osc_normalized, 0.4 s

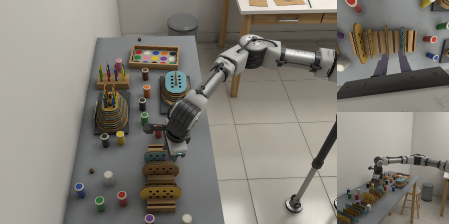R 864 133 142, 20 -18 -96, 18 -96 21, 28. Base. Camera 889 808 1032, -3 -69 -72, -100 4 0

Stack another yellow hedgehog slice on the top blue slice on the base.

[0.111, 0.429, 0.009, 0.225, 0.222, -0.258, 0.60, 0.000, 0.000, 0.000]
